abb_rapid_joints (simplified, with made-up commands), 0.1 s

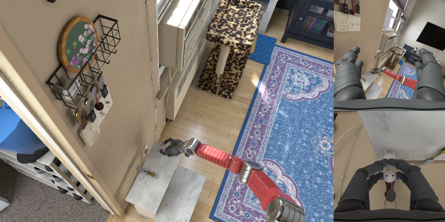R joints 23 38 -13 62 -128 34 75, 626 -520 563, 68 0 -73, 0 100 0, 0, tips 18 -8 146, 18 5 146, -18 23 147, -18 -22 146. L joints 91 26 -32 139 -112 68 -26, 348 -49 1290, 39 -92 -7, -87 -39 29, 126, tips 18 74 147, 18 -74 147, -18 -74 147, -18 74 147. Torso joints 333. Camera 375 86 2138, 19 -47 -86, -92 -38 1
T_ROB_R: MoveAbsJ [23.2,38.3,-13.0,61.8,-128.4,33.6,75.4], v10, fine, tool0;
T_ROB_R: g_MoveTo 0.0;
T_ROB_R: Set_thumb [18.4,-8.1,145.7];
T_ROB_R: Set_index [18.4,5.0,145.9];
T_ROB_R: Set_middle [-18.4,22.8,146.7];
T_ROB_R: Set_ring [-18.4,-21.9,146.4];
T_ROB_L: MoveAbsJ [91.4,25.7,-32.4,138.6,-112.5,68.4,-26.2], v10, fine, tool0;
T_ROB_L: g_MoveTo 126.1;
T_ROB_L: Set_thumb [18.4,74.0,146.6];
T_ROB_L: Set_index [18.4,-74.1,146.5];
T_ROB_L: Set_middle [-18.4,-74.1,146.5];
T_ROB_L: Set_ring [-18.4,74.1,146.5];
Set_torso [333.4];

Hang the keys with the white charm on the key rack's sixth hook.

T_ROB_R: MoveAbsJ [22.9,38.6,-12.8,62.6,-128.7,34.0,76.0], v40, fine, tool0;
T_ROB_R: g_MoveTo 0.4;
T_ROB_R: Set_thumb [18.4,-6.0,144.8];
T_ROB_R: Set_index [18.4,1.5,144.1];
T_ROB_R: Set_middle [-18.4,18.1,145.5];
T_ROB_R: Set_ring [-18.4,-17.1,145.2];
